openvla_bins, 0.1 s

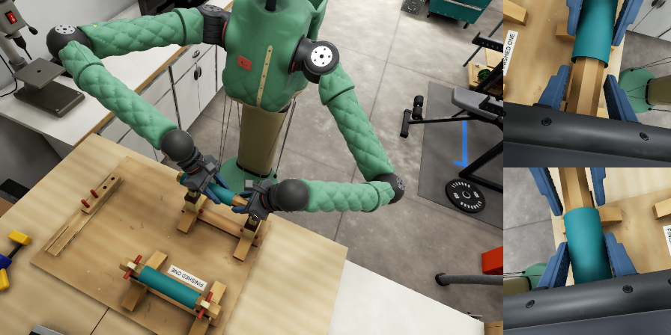R -96 82 857, 50 68 54, -41 73 -54, 45. L -35 108 851, -66 18 73, 40 -74 54, 46. Base. Camera 1018, 10 -55 -83

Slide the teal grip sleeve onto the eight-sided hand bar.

128 128 128 128 128 128 81 131 129 127 128 128 128 106 128 128 128
